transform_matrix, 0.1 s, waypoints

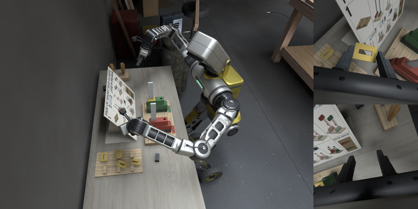R 386 -358 265, 40 -15 -91, -34 -94 0, 49. L 570 113 229, 17 -67 -72, -97 -24 -1, 51. Base. Camera 615 790 1102, -20 -65 -74, -95 30 -1
right matrix: 0.852 -0.342 0.396 0.386 -0.309 -0.940 -0.147 -0.358 0.423 0.003 -0.906 0.265; gripper: 0.049
left matrix: 0.168 -0.971 0.170 0.570 -0.699 -0.238 -0.674 0.113 0.695 -0.006 -0.719 0.229; gripper: 0.051
base: 0.000 0.000 0.000

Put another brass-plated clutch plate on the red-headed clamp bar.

right matrix: 0.852 -0.342 0.397 0.386 -0.309 -0.940 -0.147 -0.358 0.423 0.003 -0.906 0.266
left matrix: 0.092 -0.992 0.090 0.545 -0.714 -0.128 -0.688 0.107 0.694 -0.001 -0.720 0.245; gripper: 0.041
